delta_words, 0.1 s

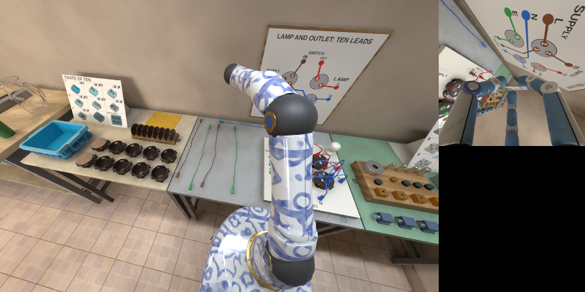R 248 384 622, 78 51 36, 55 -83 -1, 24, tips 0 -20 147, 17 10 147, -17 10 147. Base. Head 12 52. Camera 717, 0 78 62, 100 0 0

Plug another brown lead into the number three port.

R left 40 up 12 away 5 tipaway 9 ccw 15 tipright 1 close 1t500500500i500500499m500500500 B500500500
